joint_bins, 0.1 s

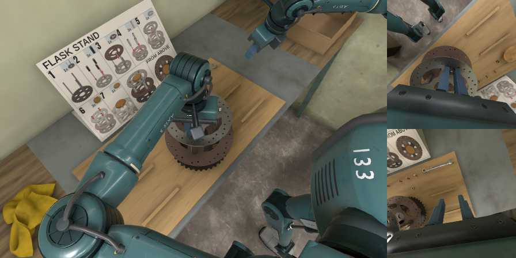R joints 73 64 -69 121 -112 87 61, 460 -272 213, 37 -3 -93, -10 -99 -1, 32. L joints 86 25 -86 104 -92 94 -154, 415 53 193, 0 0 -100, 80 60 0, 12. Torso joints 425. Base. Camera 186 280 724, 38 -37 -85, -74 -67 -3

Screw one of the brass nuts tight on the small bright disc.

127 128 128 128 127 127 128 75 128 128 127 128 128 126 168 51 130 128 128 128
